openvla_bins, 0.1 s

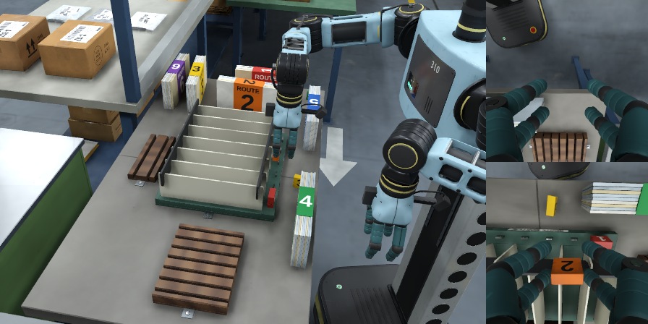R 105 -38 1141, -2 78 63, -14 62 -77, 32, tips 19 -24 131, 19 24 131, -19 25 131, -19 -25 131. L 254 147 836, -2 78 62, -17 61 -77, 43, tips 19 30 131, 19 -30 131, -19 -29 131, -19 30 132. Base. Camera 811, 2 -78 -62

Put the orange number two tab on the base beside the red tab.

127 140 137 128 129 128 75 128 128 128 128 128 128 128 128 128 128 128 128 128 128 128 128 128 128 99 128 128 128 128 128 128 128 128 128 128 128 128 128 128 128
